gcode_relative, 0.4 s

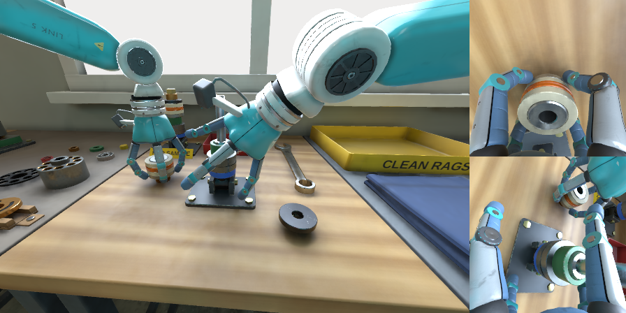R 438 36 79, 32 62 -71, 89 -45 0, 126, tips 0 -73 123, 69 0 126, 0 72 123, -73 0 123. L 508 172 23, -1 0 -100, 88 47 0, 54, tips 0 34 123, 33 0 123, 0 -33 123, -33 0 124. Base. Camera 170 1 211, 91 1 -41, 1 -100 0

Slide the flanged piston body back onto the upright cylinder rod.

T1 G91 G1 X-0.9 Y-3.1 Z4.4 A0.0 B0.0 C0.0 S125.8
T2 G91 G1 X0.7 Y0.0 Z4.1 A0.0 B0.0 C0.0 S33.9
T2 M100 (thumb) 0.0 -37.0 -25.1
T2 M100 (index) -47.3 0.0 -39.3
T2 M100 (middle) 0.0 47.9 -40.3
T2 M100 (ring) 47.9 0.0 -40.2
